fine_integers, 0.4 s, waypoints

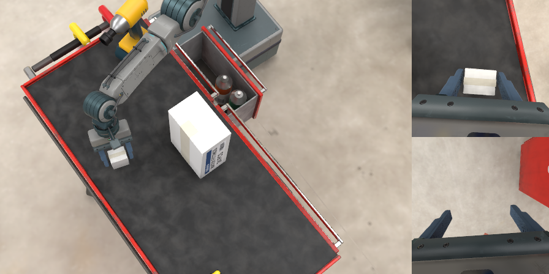R 725 -239 1034, 0 0 -100, 0 100 0, 110. L 808 578 1040, 11 39 -91, 96 -27 0, 63. Camera 918 1101 2578, -22 -26 -94, -82 58 3
72476,-23912,103445,-12,-31397,32,11000,80789,57764,104010,-22648,-17243,-4856,6302

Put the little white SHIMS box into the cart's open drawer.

72459,-23943,103431,-10,-31406,13,11000,80844,57958,103512,-22702,-17307,-4866,6123
